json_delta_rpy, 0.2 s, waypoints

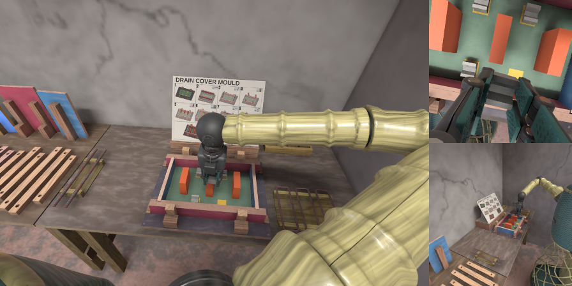R 486 -329 947, 12 -4 -99, -38 -92 -1, 28. Base. Camera 66 -222 1492, 72 -19 -67, -23 -97 3

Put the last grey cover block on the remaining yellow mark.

{"arm": {"position": {"x": -19.0, "y": -36.6, "z": -60.0}, "rotation": {"roll": -0.3, "pitch": 0.4, "yaw": 3.5}, "grip": 0.21}}
